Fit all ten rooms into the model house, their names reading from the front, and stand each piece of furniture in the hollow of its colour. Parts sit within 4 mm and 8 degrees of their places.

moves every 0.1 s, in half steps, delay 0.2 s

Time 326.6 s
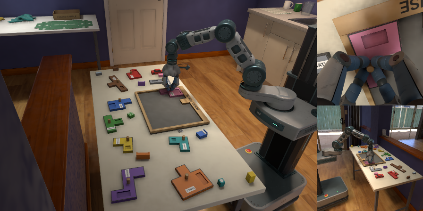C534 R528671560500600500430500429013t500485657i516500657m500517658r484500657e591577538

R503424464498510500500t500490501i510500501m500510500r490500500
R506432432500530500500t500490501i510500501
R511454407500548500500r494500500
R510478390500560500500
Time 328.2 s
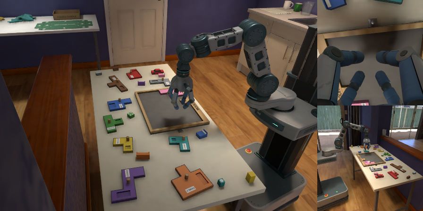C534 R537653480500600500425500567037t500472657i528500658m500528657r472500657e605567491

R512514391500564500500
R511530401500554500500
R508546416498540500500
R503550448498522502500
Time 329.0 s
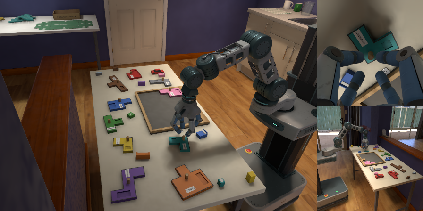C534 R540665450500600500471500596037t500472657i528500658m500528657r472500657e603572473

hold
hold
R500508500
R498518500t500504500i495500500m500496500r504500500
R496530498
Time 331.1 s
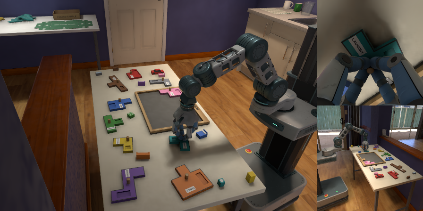C534 R539672450500600500471500596007t500489656i511500657m500515657r485500656e600574473

R475434556500498500500t500514492i477500485m500477486r522500486
R463452579500494498500t500516491i474500483m500474484r525500484
R455474594500492498500t500518489i471500480m500471481r528500481
R455488598500490500500t500519488i470500478m500470479r529500480
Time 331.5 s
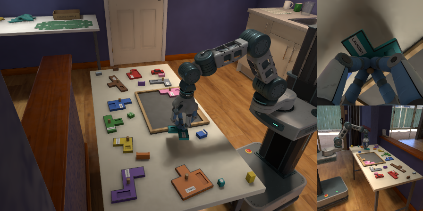C534 R535658458499600500470500595007t500489656i512500657m500515657r485500656e601572479

R455496598500490500500i470500479
R455500598500490500500
R453502598500490500500
R455500598500490500500
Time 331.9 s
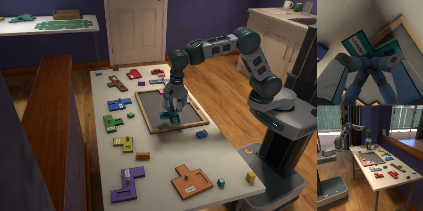C534 R527656476500600500464500593007t500489656i511500657m500515657r485500656e596573487

R455498598500492500500
R455500598500492500500
R455502598500490502500
R453504598502490502500
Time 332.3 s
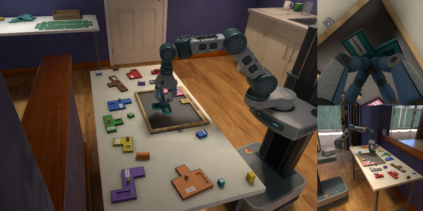C534 R517656497501600500458500591007t500489656i511500657m500515657r485500656e588578499

R455512596502492500500
R458522588500492500500
R467538571
R480546546
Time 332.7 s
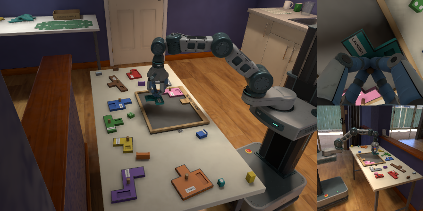C534 R507657518500600500452500588007t500489656i511500657m500515657r485500656e579587511

R488544521
R495532506
R500518500
hold
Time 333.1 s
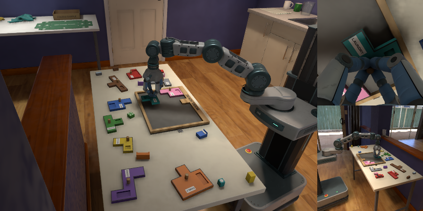C534 R502667529500600500450500586007t500489656i511500657m500515657r485500656e573597519

hold
R500498500
R500498500500498500500
R500500498500496500500
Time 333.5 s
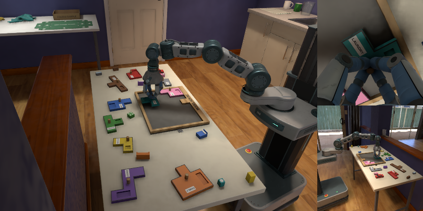C534 R502668529500600500450500586007t500489656i511500657m500515657r485500656e573597518

R498500498500494500500
R498502498
R500504500
R500506500
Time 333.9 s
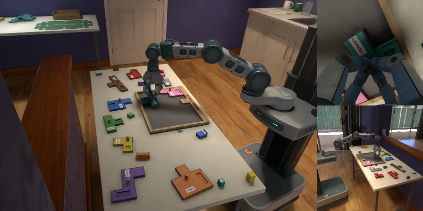C534 R502668528500600500447500585007t500489656i511500657m500515657r485500656e573597518

R500508500
R500514500t500518489r530501480
R500516500
R500514500
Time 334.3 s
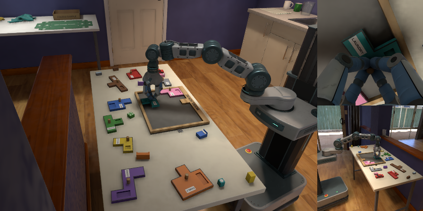C534 R502670529500600500447500585007t500489656i511500657m500515657r485500656e573598518

Rt500516491i474501482m499472482r527501482
R500502500t500512494i479501487m499478487r521501487
Ri479501487r521501487
Ri479501487m499478486r521501487
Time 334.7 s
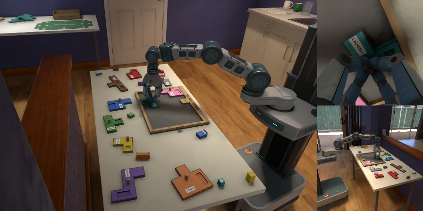C534 R502672528500600500447500585007t500489656i511500657m500515657r485500656e573598518

Ri479501487m499478486r522501487
Rt500509495i484501491m499483490r517501491
Rt500503498i494500497m500494497r506500497
R500498500t500499500i501500500m500501500r499500500
R500496500t500497500i503500500m500503500r497500500
R500494500t500495500i505500500m500505500r495500500
R500482500t500487500i513500499m500511500r488500500
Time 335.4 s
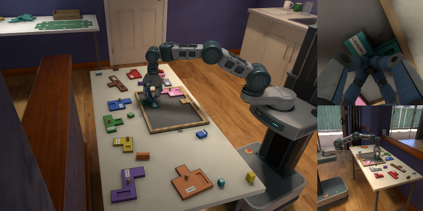C534 R502672528500600500447500585012t500486657i514500658m500518657r483500657e573598518

R502468500t500492500i508500500m500506500r493500500
R512446503500504500500t500491500i510500500m500507500r493500500
R526430506500514500500m500503500r497500500
R553432511500530500500
